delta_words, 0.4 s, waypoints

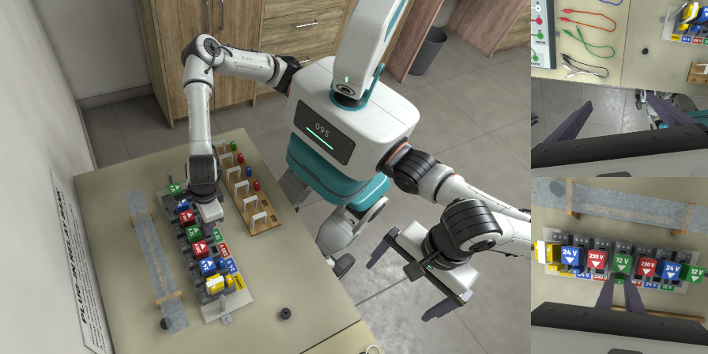R -79 875 476, 0 100 0, -46 0 89, 21. L 338 674 249, 0 100 0, -67 0 74, 128. Base. Camera 952, 8 80 60, 100 -10 0

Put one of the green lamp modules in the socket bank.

R right 1 down 3 tipaway 0 close 10 L right 0 B500500500
